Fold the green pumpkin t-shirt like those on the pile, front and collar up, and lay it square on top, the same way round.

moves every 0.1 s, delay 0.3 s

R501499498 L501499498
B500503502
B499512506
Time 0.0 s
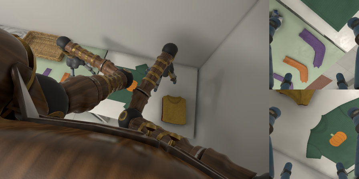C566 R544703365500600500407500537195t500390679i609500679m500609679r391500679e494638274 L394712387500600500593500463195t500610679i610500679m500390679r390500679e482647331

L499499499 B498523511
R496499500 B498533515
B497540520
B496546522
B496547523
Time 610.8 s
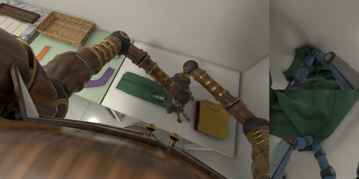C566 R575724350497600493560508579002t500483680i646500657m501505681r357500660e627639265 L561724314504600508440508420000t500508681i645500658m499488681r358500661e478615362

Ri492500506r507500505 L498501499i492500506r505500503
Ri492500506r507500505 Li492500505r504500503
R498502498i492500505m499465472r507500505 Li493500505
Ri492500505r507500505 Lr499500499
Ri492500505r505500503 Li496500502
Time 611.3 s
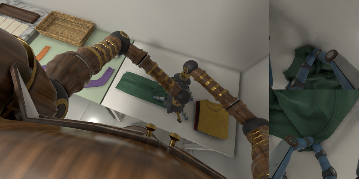C566 R575725350496600493560508579000t500486679i636500665m501505680r366500667e627639264 L561724314504600508440508420000t500509681i632500669m499490680r370500670e478615362

Ri492500505r501500500 Li501500499
R497500499i491500505 L497499500i502500499
R495496500500500500500 L495495501500500501500i498500501
R493490501501500501500i495500502 L493491502500500502500i497500501r496500497
R491485502i496500502 L492486502500500502500i499500500
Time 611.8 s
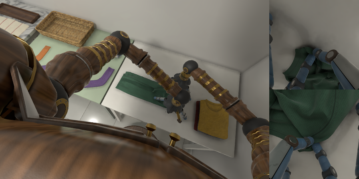C566 R575725350496600493560508579000t500486679i624500673m501505680r377500675e627639264 L561724314504600508440508420000t500509681i627500672m499490680r375500674e478615362

R491483502501499501500i497500501 L491484502500500502500i497500501
R491483502501499502500 L491483503501500502500i495500503
R492484502501500502500 L492485503501500502500i494500503e500489506
R493487502 L493488502500500502500
R495491501500500501500 L495492501500500502500
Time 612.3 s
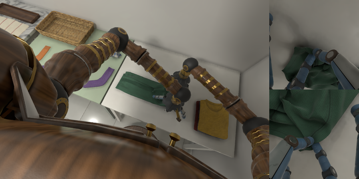C566 R571718350495600494559508580000t500486679i616500677m501505680r377500675e627639265 L557718315500600508440507420000t500509681i623500674m499490680r377500675e476612364

L497496500i498500501
Li497500501
hold
hold
hold
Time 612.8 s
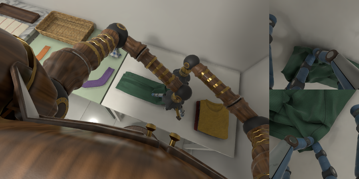C566 R569713351492600495559509580000t500486679i615500677m501505680r377500675e627638265 L554713316498600509440506421000t500509681i617500677m499490680r377500675e475608366

hold
R493492503501500501500e500496507 L492493502501499501500
R486485507 L484486503502499501500
R483483509501500501500 L481484504501500501500
R482484508501500502500 L481485504500500501500
R482484508 L481485505501500501500e488488508
R482485508 L482485505501500502500e488486509
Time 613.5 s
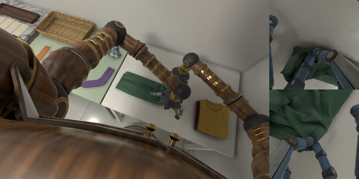C566 R565709354491600495559509580000t500486679i615500677m501505680r377500675e627637268 L550709317497599510440506420000t500509681i615500677m499490680r377500675e473607367

R483485508 L482485505e486488508
R483485507 L482485506e483490507
R482486507 L481486505e482489507
R482485508 L481486505500500500500e481489507
R482485508 L481486506e479489507
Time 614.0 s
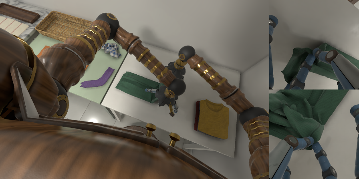C566 R557701358490599496559509580000t500486679i615500677m501505680r377500675e624635275 L541701320495599511440506420000t500509681i615500677m499490680r377500675e466601372

R482485508 L481486506499500500500e478489506
R482486507500500499500 L482486506499500499500e476488506
R482486507499500498500 L481486506e475489505
R482487508499500498500 L481487506500500498500e473489504
R481488508500500498500 L481488506499500498500e472488503
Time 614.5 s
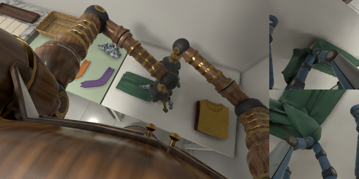C566 R547694363490599496559509580000t500486679i615500677m501505680r377500675e620632284 L531694324496599510440506420000t500509681i615500677m499490680r377500675e455595375

R480489508500500498500 L480490506499500498500e471489502
R481490508499500497500 L480491507499500498500e469489501
R481491508499500497500 L480491508499500498500e466490500
R480492508499500497500 L480492508498500497500e464489498
R480495507499500496500 L480495507498500496500e462488497
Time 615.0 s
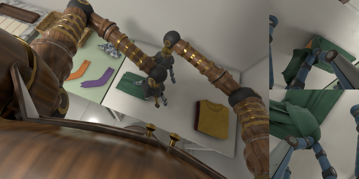C566 R538688367494600495559508580000t500486679i615500677m501505680r377500675e613628294 L522688327500600509440507420000t500509681i615500677m499490680r377500675e440589377

R480496508499500496500 L480497508498500496500
R479500508499500496500 L479500508498500496500
R479503508498501496500 L479503509499500496500
R480506508499501496500e473490519 L479506508499500496500
R481507508499500496500 L480507507498500496500
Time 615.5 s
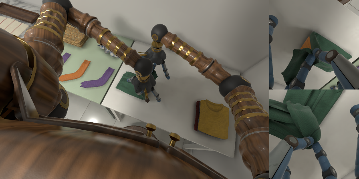C566 R527685372501600491560506580000t500486679i615500677m501505680r377500675e603622306 L510685332507600505441509420000t500509681i615500677m499490680r377500675e421583375

R482508507499500497500 L481508507498500497500
R482509507500500498500 L482509507499500497500e472494489
R482510507500500498500 L482511507499500498500
R482511506500500498500 L482512507499500498500
R483513506 L482513506
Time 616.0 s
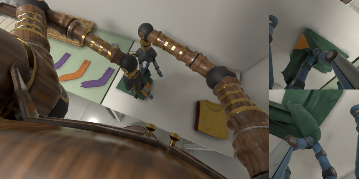C566 R516689377509599487561505579000t500486679i615500677m501505680r377500675e589618315 L500689337514599502441510420000t500509681i615500677m499490680r377500675e400581369

R484515506500500499500 L483514506500500498500
R484515505500500499500 L484515506
R484514505e475496506 L484515506500500499500
R485514505501500499500 L485514505
R486513505 L485514505
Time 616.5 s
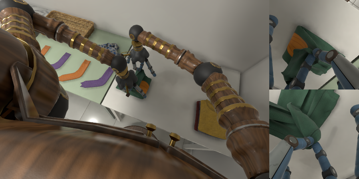C566 R507696381512598486562504579000t500486679i615500677m501505680r377500675e575617319 L490696342518598501441512420000t500509681i615500677m499490680r377500675e388580362

R486513505 L486513505e493497496
R487512505 L486512505
R487511504 L487511505
R487511504 L487512504
R487511504 L487512504500500500500
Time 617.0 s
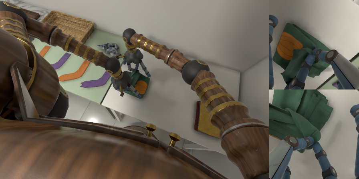C566 R499705385513598486562503579000t500486679i615500677m501505680r377500675e563616321 L482705345519598501441512420000t500509681i615500677m499490680r377500675e382581358

R488511504 L488511504
R489511504 L488511505
R490510504 L489510504e493505493
R494505502 L494506502e493506493
hold
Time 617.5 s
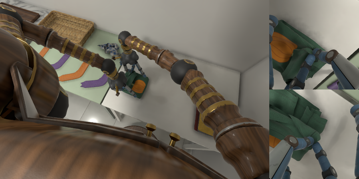C566 R492712388513598486562503579000t500486679i615500677m501505680r377500675e550616321 L475711348519598501441512420000t500509681i615500677m499490680r377500675e378581354

hold
hold
R501499498 L501499498
hold
R501499498 L500499498
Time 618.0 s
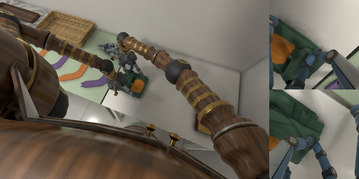C566 R490714389513598486562503579000t500486679i615500677m501505680r377500675e544615321 L472714349519598501441512420000t500509681i615500677m499490680r377500675e376583352

R501499497 L501499497
R502499497
hold
L501499499
hold
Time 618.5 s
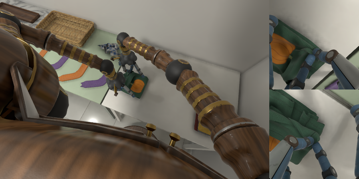C566 R490714389513598486562503579000t500486679i615500677m501505680r377500675e544615321 L473714349519598501441512420000t500509681i615500677m499490680r377500675e375584352

R500499499t500522486i503500499m499469476r497500498 L500500499t500476483i503500499m501534475r492500495
R500499500499500501500t500510493i514500493m499487488r487500491 L499501498t500491491i515500492m501517487r491500494
R500499500t500497498i517500491m499513500r479500485 L498501498499501500500t500510499i521500488m501495496r485500489
R500499500t500491500i521500487m499519501r481500486 L498500498t500514500i520500487m501487500r480500484
R500499501t500489502i516500489m499518501r488500491 L498499497500500500500t500514500i516500488m501484501r481500485
Rt500493502i512500490m500510500r494500494 L498499496t500507500i511500491m500489503
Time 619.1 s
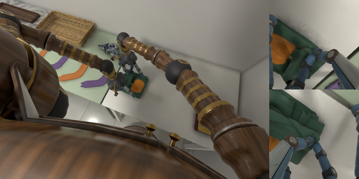C566 R490714389513598486562504579000t500486679i620500675m501506679r377500674e544615321 L472714349519598501441512420000t500510680i620500675m499491679r374500673e375584352

R500498500t500499501m500502500r495500495 L498499497t500501500m500496501r492500493
R500499501t500501500i505500496 L498499498t500499500
Rm500499500 Lm500501500
L500500498
Ri501500499
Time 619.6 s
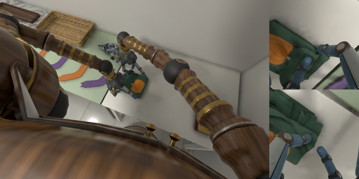C566 R489714390512598485561504579028t500476679i642500661m500524679r357500660e541614321 L471714348519598500441512420027t500524679i645500658m500477679r356500659e374583351

hold
R501498498 L500499499
hold
hold
R501498498
hold
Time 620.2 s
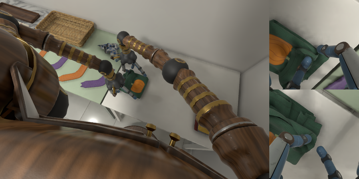C566 R489714391512598485562504579026t500477679i646500657m500523679r354500657e540614321 L471714348519598500441511420026t500523679i646500658m500477679r356500659e374583351

hold
L500499499
hold
R501498498 L501498499
R501494498 L501494499501500501500
R502489498501500501500 L501489498501500502500
R502485497502500502500 L501486497501500502500
R504484497502500503500 L502484497501500503500
R504485497501500503500 L503485498502500503500
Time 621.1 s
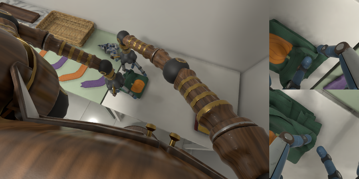C566 R489713391512598486561504579026t500477679i646500657m500523679r354500657e541613321 L471713348518598501441512420026t500523679i646500658m500477679r356500659e374582351

R505488497501500503500e515498503 L504488497502500503500
R508490494501500503500 L508491496501500503500
R512491493501500503500 L514492495501500503500
R516494491501500503500 L518494494501500503500e521504515
R517496490501500503500 L519496493501500503500
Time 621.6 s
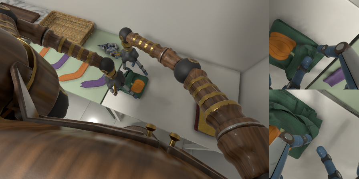C566 R490706391508599489561504579026t500477679i646500657m500523679r354500657e553615322 L471706347514599503440511420026t500523679i646500658m500477679r356500659e375579353

R516498490 L517497494501500503500
R512498492500500502500 L513498495501500502500
R506499495 L507499497
R502499497
hold
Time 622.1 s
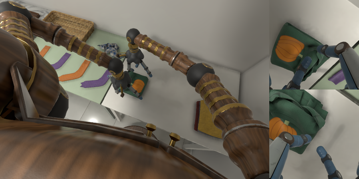C566 R498703386502600491561505579026t500477679i646500657m500523679r354500657e568619319 L480703345508600505440509420026t500523679i646500658m500477679r356500659e384582360

hold
hold
hold
R501500499 L502499499
R501500499 L502500499
hold
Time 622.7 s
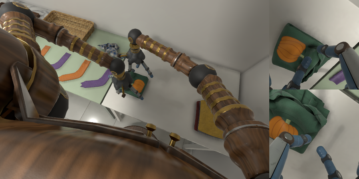C566 R499703386502600491561506579026t500477679i646500657m500523679r354500657e571620318 L481703345508600505440509421026t500523679i646500658m500477679r356500659e387583361

hold
hold
R504500494499500500500t500505500m500495500 L506499497502500501500t500495500m500505500r498500498
R508501490499500501500 L511500496503500501500
R510502489499500502500t500505500m500495500 L514502496503500501500t500495500m500505500
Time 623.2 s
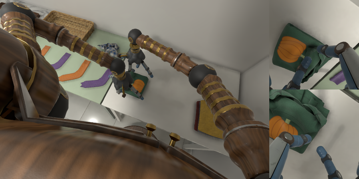C566 R499704386502600491561506579026t500477679i646500657m500523679r354500657e571620318 L481704345508600505440509421026t500523679i646500658m500477679r356500659e387583361

R509502489499499502500t500501499i498500501m500498499r501500502 L513503497t500499499i499500501m500502499r499500499
R507503489498499502500t500501500i499500500m500498500r499500500 L512504498502500500500t500499500i501500500m500501500r498500498
R506504490498500502500i501500499m500499500 L510504499503499500500r496500497
R506505491498500502500e507503497 L510505498503499500500
R506506491498499502500e506502497 L511506499503500500500r498500498
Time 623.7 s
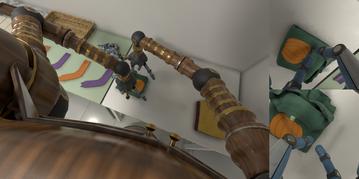C566 R502705381499599489560509579015t500483679i644500659m500517679r354500658e576623315 L487705344507599509440511421015t500518678i646500658m500483679r357500660e392588363

R507508491498499502500 L511509499503499500500r499500499
R506511491498499502500 L510511499503499500500e513512502
R504512492498499502500 L508512499503499500500
R503511494 L506511499502499500500
R501510497 L502510500
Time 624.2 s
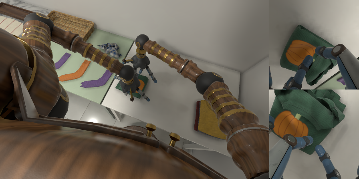C566 R506709377496599486559514580014t500483679i646500657m500517679r355500658e580626312 L492709344506599514441515420015t500517679i645500658m500483679r354500658e398595364

R499509498 L499508501501500500500
R497507499 L498507500
R496506499 L497507500
R496504500500500501500 L495504501
R495502501 L494501502
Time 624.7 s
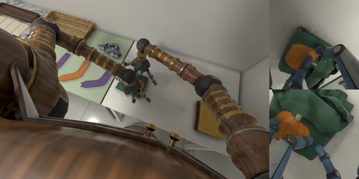C566 R506714375494599484558516580014t500483679i646500657m500517679r355500658e580629310 L494714345506598516442517420015t500517679i645500658m500483679r354500657e401600363

R494500502 L494500502
R492499502 L493500502500500501500
R491499502 L491500502
R491500502501500501500 L490500503501500501500e496492501
R490499503 L490499503
